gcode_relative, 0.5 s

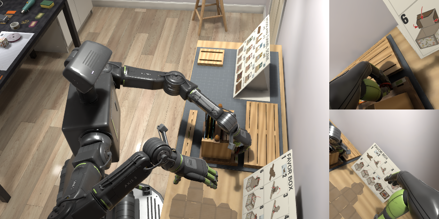R 374 -344 383, 0 0 -100, 100 0 0, 96, tips 15 -12 123, 21 106 124, 4 106 125, -13 107 122, -28 104 102. L 609 -25 61, -19 14 -97, -98 8 20, 0, tips 15 -41 124, 24 -53 125, 6 -54 125, -10 -41 61, -22 -40 55. Base. Camera 307 -894 1332, -1 67 -74, 100 -7 -7

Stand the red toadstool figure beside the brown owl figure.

T2 G91 G1 X-0.8 Y2.4 Z-1.9 A-3.1 B0.9 C1.5 S0.0
